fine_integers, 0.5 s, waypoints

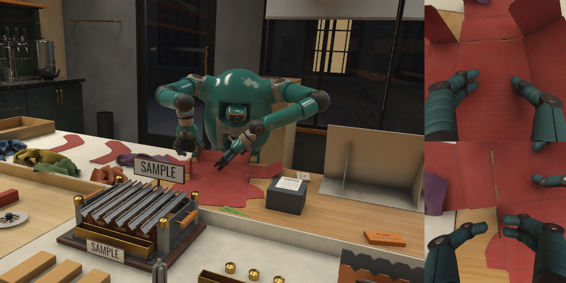R 603 -122 86, -19 6 -98, -3 100 6, 22, tips 0 -20 130, 12 19 131, -12 19 131. L 480 -13 22, 10 -66 -75, -99 -5 -10, 56, tips 0 36 145, 12 -36 146, -12 -38 146. Base. Camera 1936 220 530, -95 -18 -26, -19 98 4
60263,-12178,8582,602,-29509,-902,2217,0,-2025,12961,1152,1892,13058,-1151,1913,13081,47968,-1268,2181,18443,-18282,7995,5590,0,3615,14461,1152,-3579,14608,-1151,-3790,14604,0,0,0

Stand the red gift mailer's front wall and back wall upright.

60459,-12139,8382,595,-29552,-889,2273,0,-2074,12932,1151,1907,13055,-1151,1887,13077,47800,-1063,1040,18513,-18396,7845,5699,0,3706,14536,1151,-3765,14709,-1151,-3694,14709,7,-48,5
